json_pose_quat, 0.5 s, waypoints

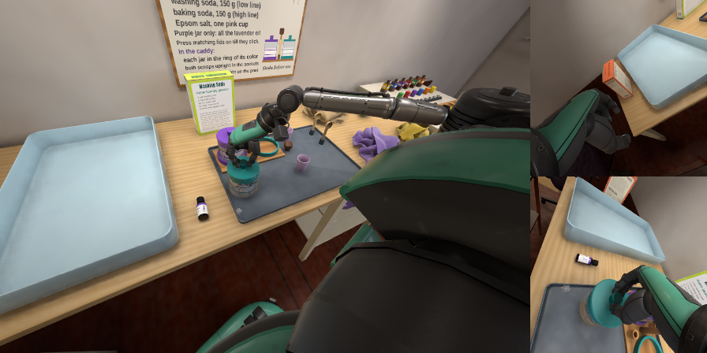R 432 -296 118, -1 0 -100, 71 70 -1, 16, tips 15 31 124, 23 62 125, 6 62 125, -10 40 60, -21 40 54. L 407 386 298, -1 -1 -100, -97 26 1, 29, tips 15 -17 124, 15 -78 125, 6 -44 74, -10 -40 66, -22 -39 59. Base. Head -42 42. Camera 116 -56 494, 46 -50 -73, -66 -74 8
{"right": {"position": [0.432, -0.296, 0.118], "rotation": [0.002, -0.387, -0.922, 0.002], "gripper": 0.016, "thumb": [0.015, 0.031, 0.124], "index": [0.023, 0.062, 0.125], "middle": [0.006, 0.062, 0.125], "ring": [-0.010, 0.040, 0.060], "little": [-0.021, 0.040, 0.054]}, "left": {"position": [0.407, 0.386, 0.298], "rotation": [0.008, 0.608, -0.794, 0.001], "gripper": 0.029, "thumb": [0.015, -0.017, 0.124], "index": [0.015, -0.078, 0.125], "middle": [0.006, -0.044, 0.074], "ring": [-0.010, -0.040, 0.066], "little": [-0.022, -0.039, 0.059]}, "base": [0.000, 0.000, 0.000], "head": [-0.733, 0.734]}

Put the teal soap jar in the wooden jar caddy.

{"right": {"position": [0.432, -0.297, 0.141], "gripper": 0.001, "thumb": [0.018, 0.061, 0.111], "index": [0.021, 0.045, 0.118], "middle": [0.006, 0.047, 0.118], "ring": [-0.010, 0.042, 0.056], "little": [-0.022, 0.042, 0.051]}}
